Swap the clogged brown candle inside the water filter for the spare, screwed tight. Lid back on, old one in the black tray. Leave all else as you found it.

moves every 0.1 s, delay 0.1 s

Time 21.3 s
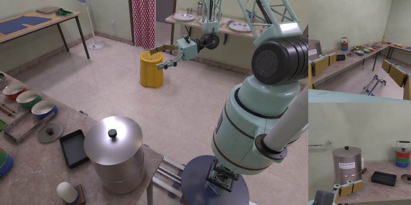C544 R500622462405522479479504598176e574488506

hold
B500500504
B500500515
B500500529
B500500543
B500500555
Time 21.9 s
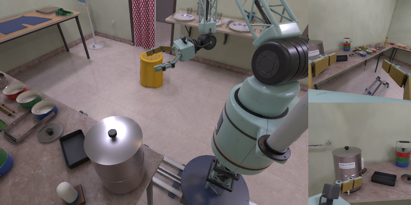C544 R495622455406522473473504596176e568488504

B500500565
B500500570
B500500573
B500500573
B500500569
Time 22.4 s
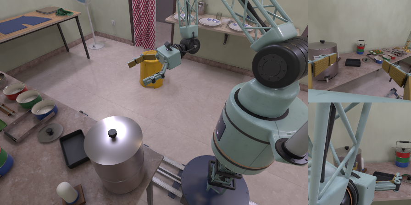C544 R476622422416522451450504587176e537488489

B500500563
B500500553
B500500541
B500500528
B500500513
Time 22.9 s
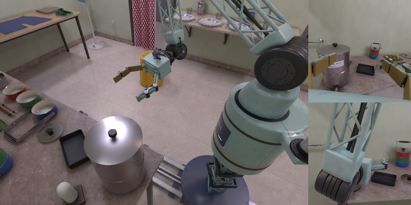C544 R468622394427522435434504575176e512488469

hold
hold
R499497490501497499460 B500500501
R497494479502493497460
R497490465504489496460
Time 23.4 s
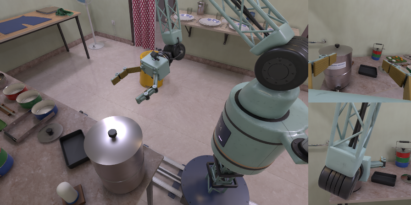C544 R468621391429523433432504573176e509487465

R498487459506486495460
R499485453508484494460
R500484451509484493460
R502483453510484494460
R503482454512485495468
